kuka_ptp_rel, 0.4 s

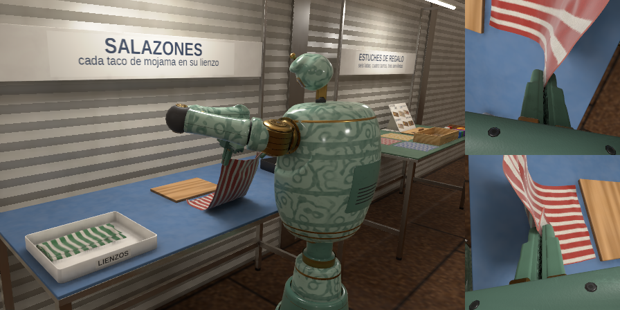R joints 21 -7 -6 140 148 165 44, 371 -57 238, 32 71 -63, 89 1 46, 2. L joints 108 47 -96 139 113 -105 37, 367 165 243, 33 0 -94, -94 -2 -33, 2. Torso joints 403. Base. Camera -756 1182 643, 71 -67 -24, -68 -73 2

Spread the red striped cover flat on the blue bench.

R: PTP_REL {A1 -7.39, A2 0.81, A3 -0.98, A4 3.54, A5 0.34, A6 -0.31, A7 1.43}
R: GRIP(0.3)
L: PTP_REL {A1 -2.73, A2 -0.33, A3 -2.17, A4 2.28, A5 0.64, A6 1.67, A7 1.83}
L: GRIP(0.0)
